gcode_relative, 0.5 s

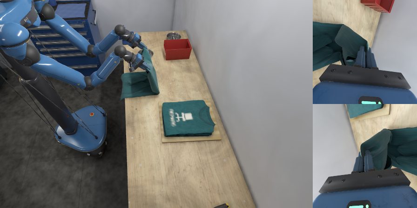R 704 -132 1159, 73 -1 -68, -68 1 -73, 7. L 709 92 1159, 73 -2 -68, 68 -2 73, 7. Base. Camera 603 -1023 1991, 11 57 -81, 99 -15 3

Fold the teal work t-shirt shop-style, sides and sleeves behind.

T1 G91 G1 X-40.0 Y1.2 Z-20.7 A0.1 B-5.9 C0.1 S5.2
T2 G91 G1 X-40.1 Y0.1 Z-21.2 A-0.3 B-6.0 C0.3 S5.7
